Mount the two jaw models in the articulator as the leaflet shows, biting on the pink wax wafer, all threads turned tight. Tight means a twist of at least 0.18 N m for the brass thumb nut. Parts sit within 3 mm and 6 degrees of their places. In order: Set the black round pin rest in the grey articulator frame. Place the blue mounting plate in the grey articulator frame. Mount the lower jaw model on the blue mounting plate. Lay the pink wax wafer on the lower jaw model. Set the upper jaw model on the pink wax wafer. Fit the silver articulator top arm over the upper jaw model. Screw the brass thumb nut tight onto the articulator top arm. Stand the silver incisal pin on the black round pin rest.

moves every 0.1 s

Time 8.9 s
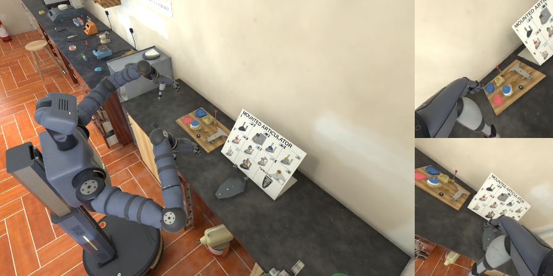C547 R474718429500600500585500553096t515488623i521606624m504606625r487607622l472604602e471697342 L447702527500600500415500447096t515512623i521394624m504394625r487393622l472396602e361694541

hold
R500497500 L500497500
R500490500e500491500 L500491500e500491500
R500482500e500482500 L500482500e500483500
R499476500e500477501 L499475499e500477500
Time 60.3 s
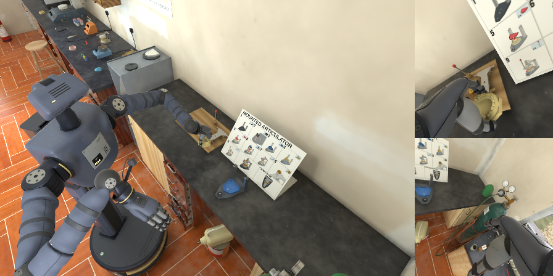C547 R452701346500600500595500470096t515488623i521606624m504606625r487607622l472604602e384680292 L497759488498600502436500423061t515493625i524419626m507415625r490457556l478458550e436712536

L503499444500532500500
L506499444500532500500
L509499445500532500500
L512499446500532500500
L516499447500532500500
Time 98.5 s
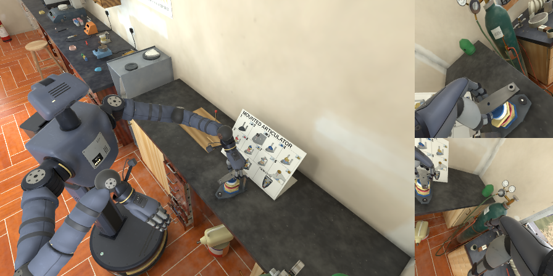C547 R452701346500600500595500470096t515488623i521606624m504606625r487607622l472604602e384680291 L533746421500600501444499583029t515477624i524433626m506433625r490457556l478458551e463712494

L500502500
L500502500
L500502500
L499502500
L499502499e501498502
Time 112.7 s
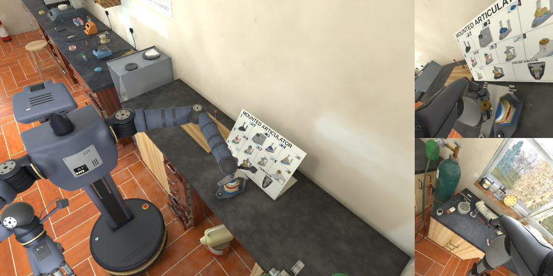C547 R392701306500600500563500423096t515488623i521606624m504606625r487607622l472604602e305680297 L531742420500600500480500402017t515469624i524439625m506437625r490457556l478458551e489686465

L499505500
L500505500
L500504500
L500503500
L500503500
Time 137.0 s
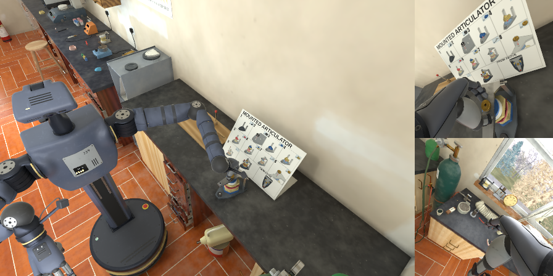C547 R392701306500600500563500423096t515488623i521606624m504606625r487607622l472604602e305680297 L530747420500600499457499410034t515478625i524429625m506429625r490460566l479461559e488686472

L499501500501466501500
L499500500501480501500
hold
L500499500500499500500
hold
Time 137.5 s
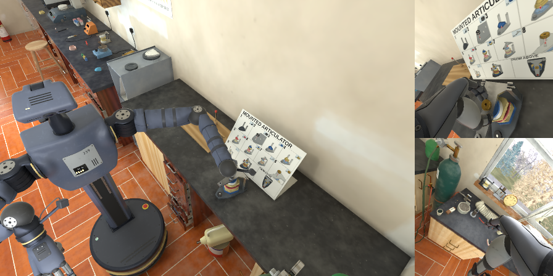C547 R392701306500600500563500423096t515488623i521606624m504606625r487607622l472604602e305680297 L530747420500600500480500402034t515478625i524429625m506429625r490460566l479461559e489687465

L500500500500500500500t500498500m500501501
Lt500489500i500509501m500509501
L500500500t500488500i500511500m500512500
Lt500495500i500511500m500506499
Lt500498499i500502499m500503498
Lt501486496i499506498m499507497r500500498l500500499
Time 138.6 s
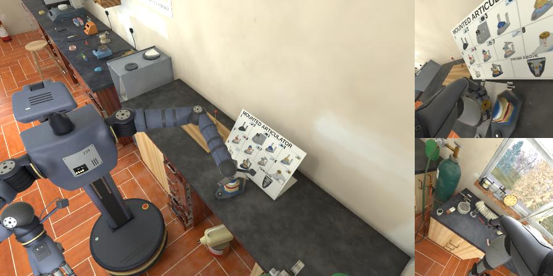C547 R392701306500600500563500423096t515488623i521606624m504606625r487607622l472604602e305680297 L530747420500600500480500402017t515469624i524437626m506437626r490460562l479460555e489687465

L500505500t502479493m500512495r500500497l500500498
Lt503477492i498512496m499513495l500500498
Lt503474490i497514495m499514494r500499497l500500498
Lt503472489i497515495m499515494l500499498
hold
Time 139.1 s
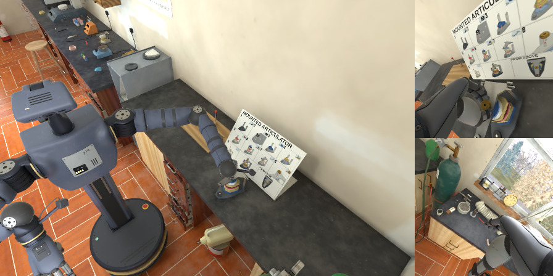C547 R392701306500600500563500423096t515488623i521606624m504606625r487607622l472604602e305680297 L530747420500600500480500402016t515469624i524437626m506438625r490459557l479459552e489687465

L500504500500508500500r499499499l500499499
L500504500500519500500l500499499e498495512
L500504500500532501500
L500504500500544501500m500514494r500498499
L500504501500551500500
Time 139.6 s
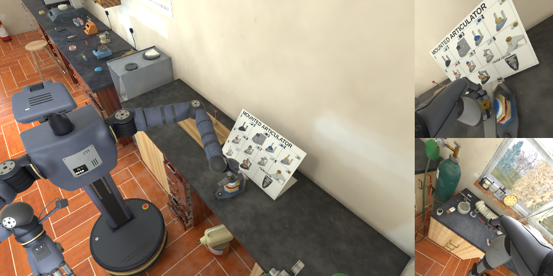C547 R392701306500600500563500423096t515488623i521606624m504606625r487607622l472604602e306681297 L530747420500600500433500426016t516468624i524437626m506438625r490457556l478458551e487686473

L500504501500553500500
L500505501500553501500
L500505500500553501500
L500504501500553500500
L500504501499553500500
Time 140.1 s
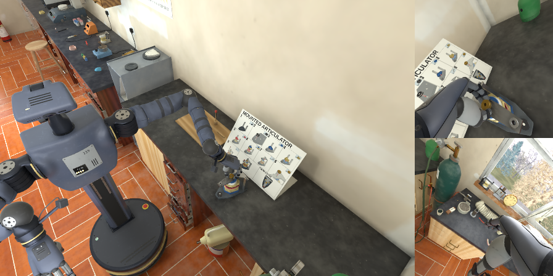C547 R392700306500600500563500423096t515488623i521606624m504606625r487607622l472604602e306681297 L530747420500600501401500514016t516469624i524437626m506438625r490457556l478458551e477685496

L500504501499548500500
L500505501500542500500
L500505501500539501500
L500504501500537501500
L500504501500536500500
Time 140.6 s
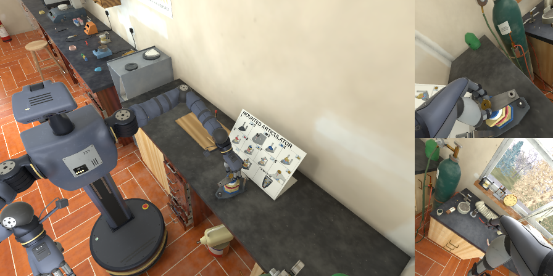C547 R392701306500600500563500423096t515488623i521606624m504606625r487607622l472604602e306681297 L530747420500600501438499578016t516469624i524437626m506438625r490457556l478458551e471684503

L501505501500535500500t501472489
L501505501500537501500
L501504500500538501500
L501504500500541501500
L501504500500546500500
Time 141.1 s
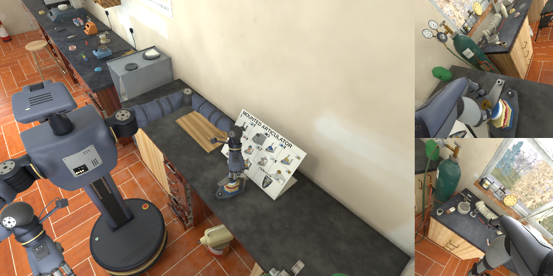C547 R392700306500600500563500423096t515488623i521606624m504606625r487607622l472604602e306681297 L530747420500600501505499600016t515469624i524437626m506438625r490457556l478458551e476685497

L501504500500551500500
Re500500501 L501504500500553501500e526499452
L501504500500553501500e525498446
Re498497500 L501504500501553500500e521501445
L501504500501553500500e516504444
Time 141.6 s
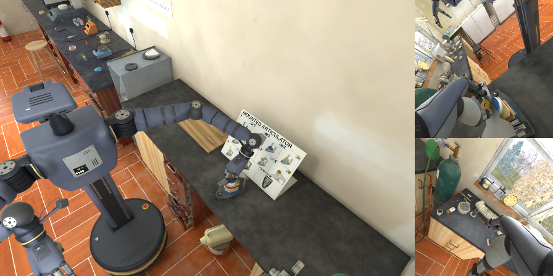C547 R392701306500600500563500423096t515488623i521606624m504606625r487607622l472604602e305680297 L531747420501600499585500553016t515469624i524437626m506438625r490457556l478458551e488686472

L501504499501553500500e511501446
L501504499501550500500
L500504499501540500500
L500504500501527501500
L501503500501514501500
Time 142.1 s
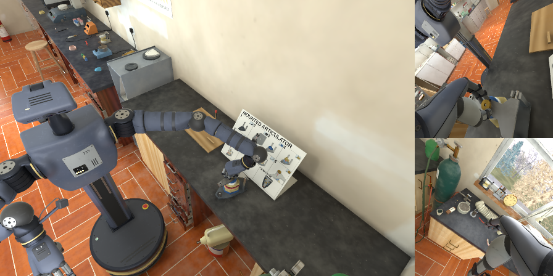C547 R392701306500600500563500423096t515488623i521606624m504606625r487607622l472604602e305680297 L531747420500600499599500485016t515469624i524437626m506438625r490457556l478458551e491686453

L501504500501505500500
hold
hold
L500501500t500481494i498510497m500509497
L500499500t500496499i500502499m500502499
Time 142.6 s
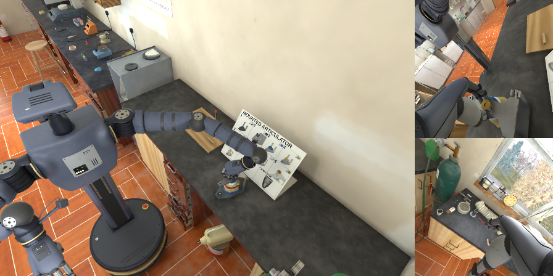C547 R392701306500600500563500423096t515488623i521606624m504606625r487607622l472604602e305680297 L531747420500600500599500483017t515469624i524437626m506437626r490457556l478458551e491686452

L501499500t500501500i500499500m500499500
L500499500500498500500t500502500i500498500m500498500
L499499499500489500500t500503500i500497500m500497500
L498500499500478500500t500505500i500496500m500496500r500501501l500500501
L499500500500464500500t500507499i499493499m500494499r500502504l500501504
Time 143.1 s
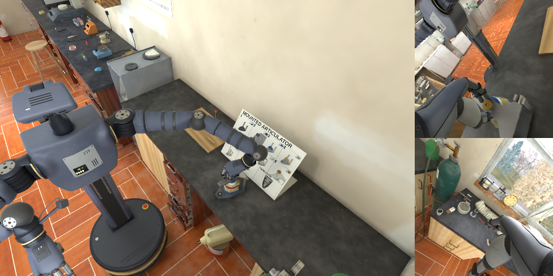C547 R392701306500600500563500423096t515488623i521606624m504606625r487607622l472604602e305680297 L530747419500600500600500506027t515474625i524432626m506432626r490457557l478458551e491686455

L500500501500454500500t500505500i500496500r500501503l500501503e495498538
L500500501500449500500i500498500r500502506l501502505
L499500501499447500500r500500504l500501503
L499499501499447499500r500500504l500500503
L500499501499448499500t500499500r500500502l500500502
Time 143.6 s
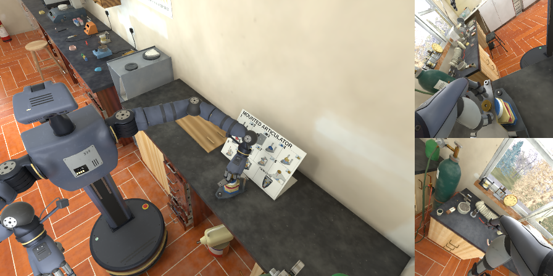C547 R392700306500600500563500423096t515488623i521606624m504606625r487607622l472604602e305680297 L531747420500600501552499585035t515478625i524428626m506429625r490459564l478460557e485686480

L500499500499448500500r500500502
L499500500499448500500l501500501
L499499500499453499500r500501501l501500501
L499499500499459499500r500501501
L500500500500462499500
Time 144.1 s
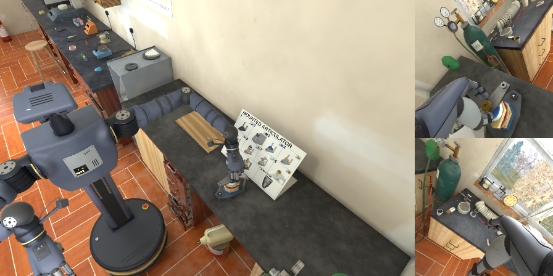C547 R392701306500600500563500423096t515488623i521606624m504606625r487607622l472604602e305680297 L530747420500600501469499595034t515477625i524429626m506429625r490460566l479460559e474685500

L500500500500463500500
L500500499499463500500
L499500499499463500500
L499500500500462500500
L501499500500461500500
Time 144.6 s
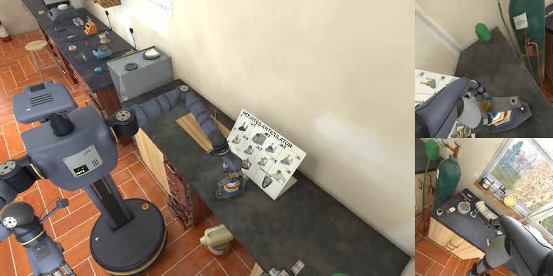C547 R392701306500600500563500423096t515488623i521606624m504606625r487607622l472604602e305680297 L530747420499600500415499553034t515477625i524429626m506429625r490460566l479460559e471684503

L501500499500457500500
L501501499501452500500
L501500500501449500500e523500468
L500500500501447500500
L500500500501447500500
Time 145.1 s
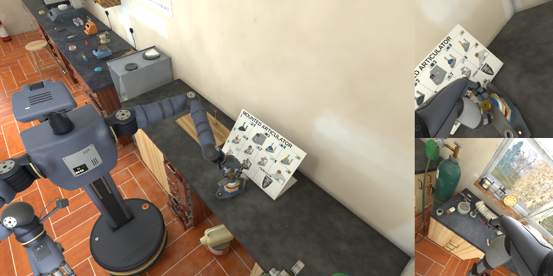C547 R392701306500600500563500423096t515488623i521606624m504606625r487607622l472604602e305679297 L530747420500600499406499465034t515477625i524429626m506429625r490460566l479460559e480685490

Re500501501 L499501500501447500500e522499455
L500501500501447501500
L501499500501448501500
L499500500501455501500
L499500500501466501500
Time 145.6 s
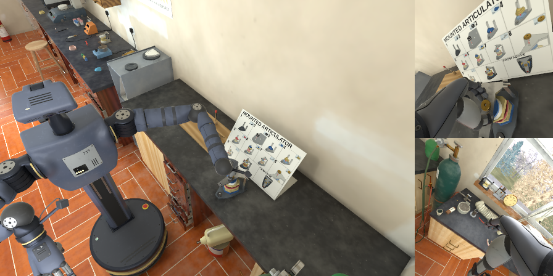C547 R392701306500600500563500423096t515488623i521606624m504606625r487607622l472604602e305679297 L531747420501600499469499405034t515477625i524429626m506429625r490460566l479460559e489686468

L499500500501480501500e504499484
hold
L499499500500499500500
hold
L500500500t500498500i500503500m501501501
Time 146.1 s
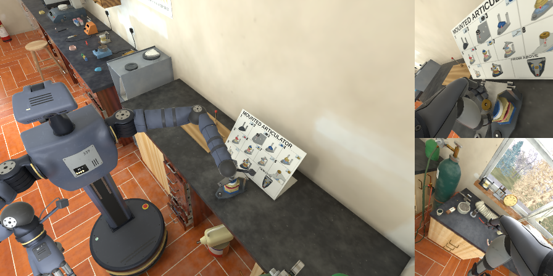C547 R392701306500600500563500423096t515488623i521606624m504606625r487607622l472604602e305680297 L530747420500600500480500402034t515477625i524429626m506429625r490460566l479460559e489686465

Lt500489500i500511500m501509501
Lt500488500i500512500m500512500
L500499500t500495499i499503499m500503499
Lt501487496i498506497m499505497r500500498l500500499
Lt502477491i498511496m499509495r500500497l500500497
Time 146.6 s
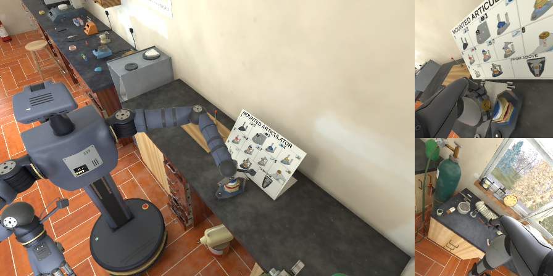C547 R392701306500600500563500423096t515488623i521606624m504606625r487607622l472604602e305680297 L530747420500600500480500402019t515470624i523436625m506435625r490460565l479460558e489686465

Lt503473489i498514495m499512494r500500497
L500501500t503475490m500512495r500500497l501500498
L500504501t502479493i498513496m500511496r500500497l501499498
L500504501t502482494i499511497m500509497r500500497l501499498
L500504500t503480493i499512497m500509497r500500497l500500498
Lt503477491i498514496m500510496r500499497l500500498
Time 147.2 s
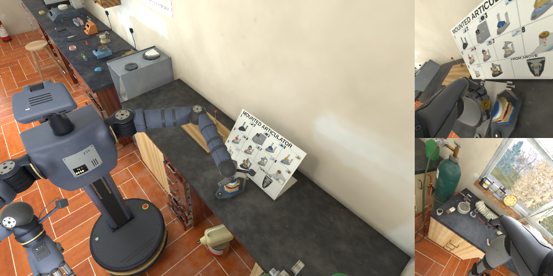C547 R392701306500600500563500423096t515488623i521606624m504606625r487607622l472604602e305680297 L530747420500600500480500402018t514469624i524436625m506436625r490460560l479460554e489686464

Lt504474490i497515495m499512495l500500498
Ll500499498
L500504500500507501500r499499499
L500504500500518501500r499499499
L500504501500533500500
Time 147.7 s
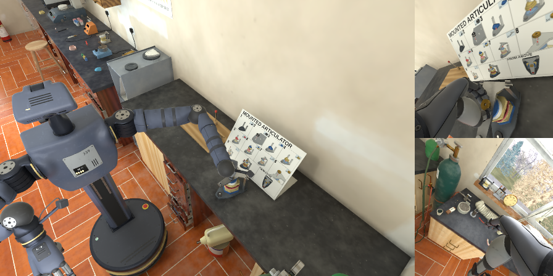C547 R392701306500600500563500423096t515488623i521606624m504606625r487607622l472604602e305680297 L530747420500600500469500405017t516468624i524436625m505437624r490458557l478459552e489686467

L500504501500545500500
L500503502500551500500t501474490i498516495m501510496r500499499l500499499
L500504502500552501500
L500504501500553501500
L500504501500553500500
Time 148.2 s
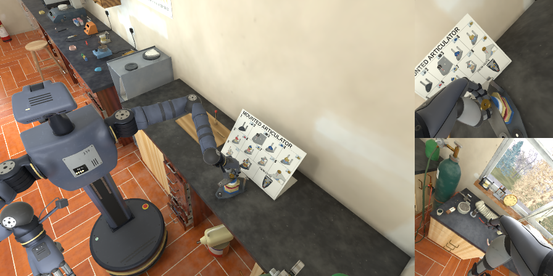C547 R392701306500600500563500423096t515488623i521606624m504606625r487607622l472604602e305680297 L530748420499600500406500466017t517468624i524437625m506437624r490458556l478458551e482686487

L500504501500553500500t500474490i497515495r500499500
L500504501500553500500
L501504501499549500500
L501504501499543500500
L500504501500539500500
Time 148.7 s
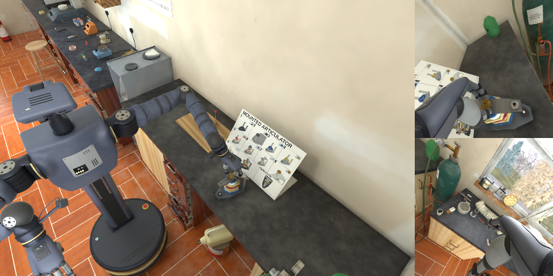C547 R392700306500600500563500423096t515488623i521606624m504606625r487607622l472604602e305680297 L530748420500600500415500553017t516468624i524437625m506437624r490457556l478458551e471684503

L501504501500537500500
L501504501500535501500
L501504501500535501500
L501504501500537500500t499474490m500510497
L501504500500538500500
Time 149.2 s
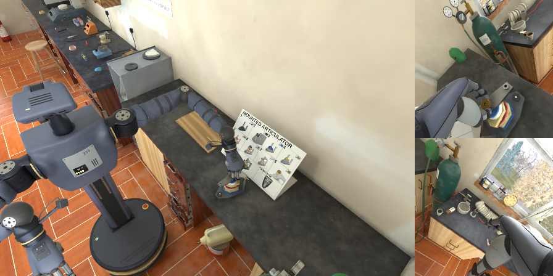C547 R392701306500600500563500423096t515488623i521606624m504606625r487607622l472604602e305680297 L530748420500600501467499594017t516468624i524436625m506437624r490457556l478458551e473684501

L501503500500541500500
L502504500500546501500e522501469
Re499498501 L502504500500551501500e525500459
L502504499500553500500e526500452
L502503499500553500500
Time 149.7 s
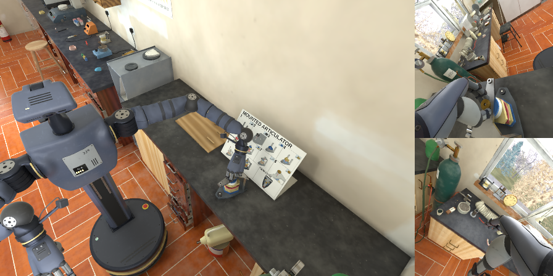C547 R392701306500600500563500423096t515488623i521606624m504606625r487607622l472604602e305679297 L531748420501600500550500586017t514468624i524437625m506437625r490457556l478458551e483685483

L501503499501553500500
L501504499501553500500
L501503499501553500500e511501446
L500503499501550501500
L500503499501540501500
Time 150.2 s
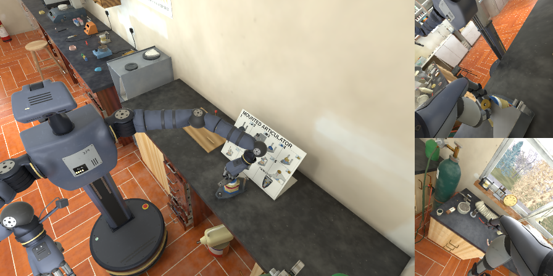C547 R392700306500600500563500423096t515488623i521606624m504606625r487607622l472604602e305679297 L531748420500600499600500508017t514468624i524437625m506437625r490457556l478458551e490686456

L500503499501528500500
L500503499501514500500
hold
hold
L500500500t501477491i498514495m500509496
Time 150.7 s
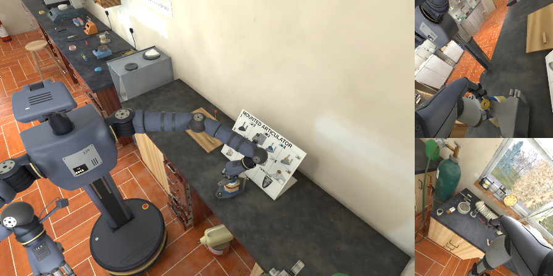C547 R392701306500600500563500423096t515488623i521606624m504606625r487607622l472604602e305679297 L531748420500600500599500483017t514468624i524437626m506437625r490457556l478458551e491686451

L500498500t500489497i499506498m500504499
Lt500501500i500499500m500499500
L499499500500499499500t500502500i499498500m500499500
L498499499500490499500t500503500i499498500m500498500
L498499499500478500500t500503500i500497500m500496500
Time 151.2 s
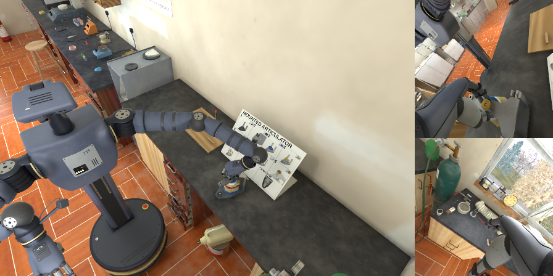C547 R392701306500600500563500423096t515488623i521606624m504606625r487607622l472604602e305679297 L531747420501600500599499489022t514471624i524434626m506435625r490457556l478458551e491686453

L498500499500464500500t500507500i500494500m500494500r500501502l500501501e498498525
L499500500499453500500t500507500i500496500r500500504l501502505
L500499501499449500500t501504500r500501504l500502504
L500499502499448500500r500503504l501502505
L500499501499447500500r500502504l500501504
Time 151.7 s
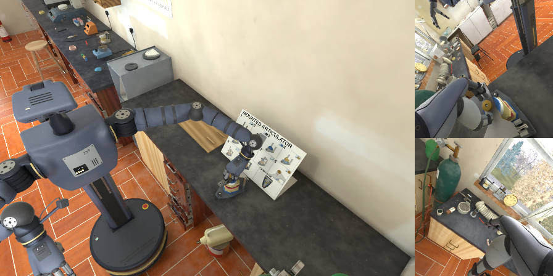C547 R392701306500600500563500423096t515488623i521606624m504606625r487607622l472604602e305679297 L531747419500600501575499566035t515478624i524429626m506429625r490459561l478460555e487686474

L499500500499447500500t500499500r500501505l501500504
L499500500499448500500
L500499500499449499500
L500499500499453499500
L499500500499458500500
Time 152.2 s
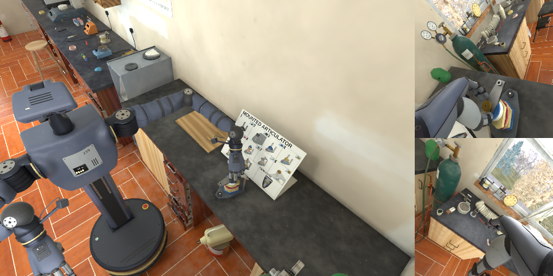C547 R392701306500600500563500423096t515488623i521606624m504606625r487607622l472604602e305679297 L531747420500600501490499600034t515477624i524429626m506429625r490460566l479460559e476684497

L499500500500461500500e486502518
L500500500500463499500
L500499499500464499500
L499500499500464500500
L500500500500463500500
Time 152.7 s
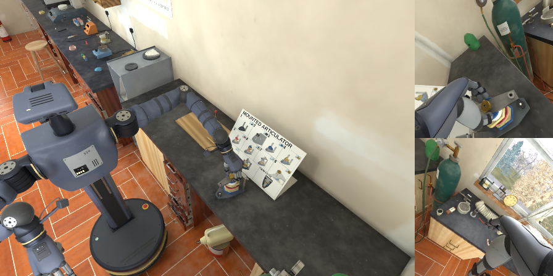C547 R392700306500600500563500423096t515488623i521606624m504606625r487607622l472604602e305680297 L530747420500600501429499570034t515477624i524429626m506429625r490460566l479460559e471684503

L501499500499462500500
L501500500500458500500
L500501499500453500500
Re500500501 L500500499500449499500e522500469
L501500499501447500500
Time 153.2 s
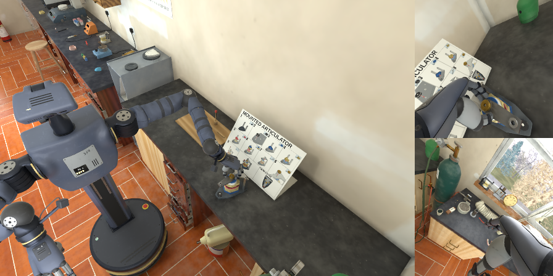C547 R392700306500600500563500423096t515488623i521606624m504606625r487607622l472604602e305680297 L530747420500600499400500496034t515477624i524429626m506429625r490460566l479460559e477685494

Re500500501 L501500500501447500500e525498456
L499501500501448501500
L500499500501448500500
L499501500501447501500e516501456
L499500500501454501500
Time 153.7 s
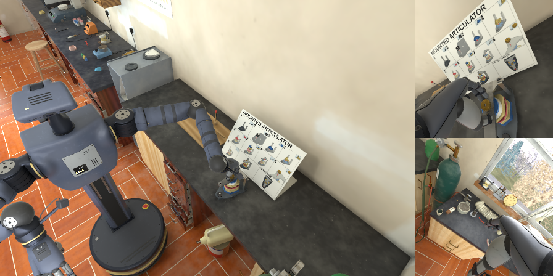C547 R392701306500600500563500423096t515488623i521606624m504606625r487607622l472604602e305680297 L530747420501600499448500415034t515477624i524429626m506429625r490460566l479460559e488685472

L500499499501465501500
L499500500500478501500
L499500501500491501500
hold
hold
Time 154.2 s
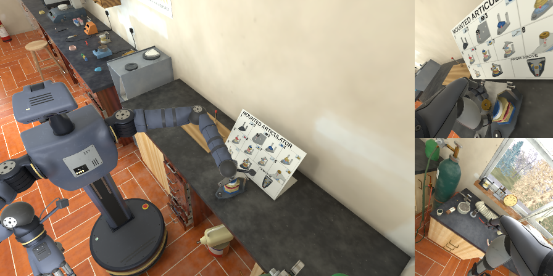C547 R392701306500600500563500423096t515488623i521606624m504606625r487607622l472604602e305680297 L530747420500600500481500402034t515477624i524429626m506429625r490460566l479460559e489686464

Li500502500m500501500
L500500499t500492500i500511500m500509500
Lt500489500i500512500m500512500
Lt500489500i500507499m501508500
Lt500499500i499503499m500501499
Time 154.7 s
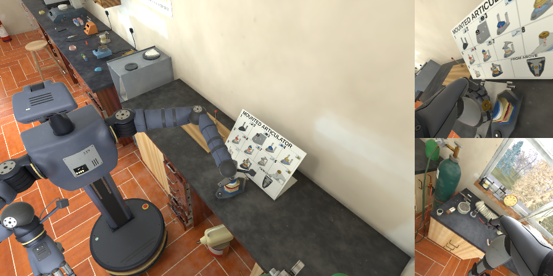C547 R392701306500600500563500423096t515488623i521606624m504606625r487607622l472604602e305680297 L530747420500600500480500402020t515471625i525437626m506437626r490460566l479460559e489686464

Lt501488496i498508497m500505497r500500498l500500499
L501500500t502478491i498513495m499510494r500500497l500500497
Lt503474489i498515494m499512494r500500497
Lt503475490r500500497l501500497
Lt503474490i497516495m500513495r500500497
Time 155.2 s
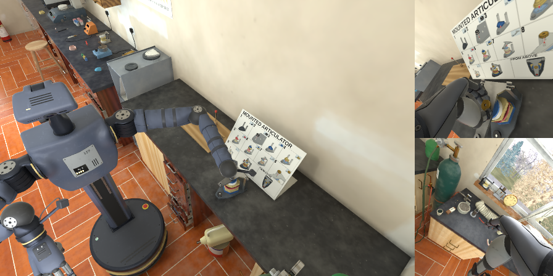C547 R392701306500600500563500423096t515488623i521606624m504606625r487607622l472604602e305680297 L531747420500600500480500402016t515469623i525438625m505437624r490460562l479460556e489686464

L500497500r500500497l501499498
L499497499500502500500r500500497l500500498
L498498499500506500500
L498498500500506500500r500499498l500500498
L499498500500503500500
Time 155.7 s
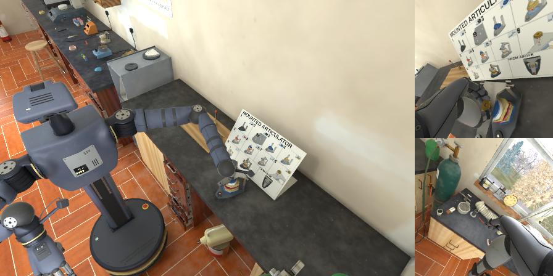C547 R392701306500600500563500423096t515488623i521606624m504606625r487607622l472604602e305680297 L530747419500600500474500403016t515469624i525439626m506438625r490459558l479460553e489686465

L499501500
L500505500i496516494r500499499l500499499
L500506500
hold
Lt504474490m500512495r499499499l500499499
hold
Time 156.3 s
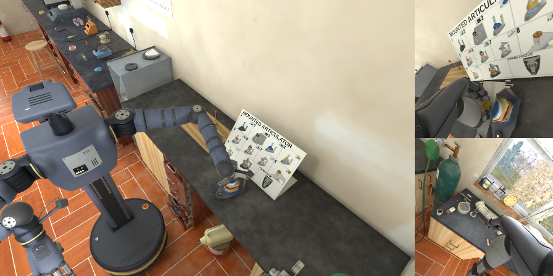C547 R392701306500600500563500423096t515488623i521606624m504606625r487607622l472604602e305680297 L530748419500600500474500403016t514469624i525439626m506438625r490458556l478458551e489686465

hold
L500504500500507500500
L500504500500517500500
L500504500500529501500
L500504500500541501500
